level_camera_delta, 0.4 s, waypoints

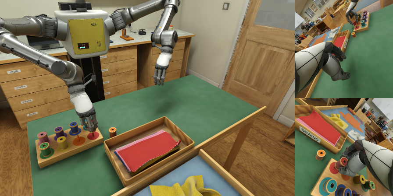R -224 498 540, 0 100 0, 55 0 -84, 26, tips 15 28 134, 26 70 136, 7 70 135, -12 46 60. L 80 424 837, 0 100 0, 30 0 95, 50, tips 13 -18 134, 25 -84 135, 7 -83 135, -11 -84 131. Base. Camera 1360, 2 55 84, 100 -4 0

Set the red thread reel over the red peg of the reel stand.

R499509500500500500485t501517495i498487496m500497499 L500500500500500500499t500500500i500500500m500499500r500499500 B500500500
